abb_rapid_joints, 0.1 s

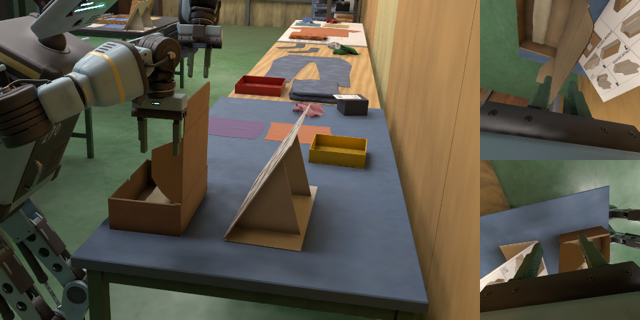R joints 131 51 -84 103 104 -106 -35, 479 -275 261, 0 -1 -100, -100 1 0, 62. L joints 131 21 -67 83 110 -93 -15, 498 12 375, 4 -45 -89, 100 8 0, 29. Torso joints 418. Base. Camera 813 -1401 662, -13 93 -34, 99 15 3
T_ROB_R: MoveAbsJ [131.3,51.3,-83.6,102.5,103.9,-106.4,-35.5], vmax, fine, tool0;
T_ROB_R: g_MoveTo 61.9;
T_ROB_L: MoveAbsJ [130.7,20.7,-67.3,83.4,109.9,-92.7,-14.6], vmax, fine, tool0;
T_ROB_L: g_MoveTo 29.5;
Set_torso [418.0];
Set_base [0.0,0.0,0.0];

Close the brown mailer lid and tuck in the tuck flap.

T_ROB_R: MoveAbsJ [129.8,51.2,-83.3,101.3,102.3,-106.1,-44.2], vmax, fine, tool0;
T_ROB_R: g_MoveTo 63.4;
T_ROB_L: MoveAbsJ [129.3,19.7,-66.0,81.1,109.2,-91.9,-22.5], vmax, fine, tool0;
Set_base [0.0,0.1,0.0];
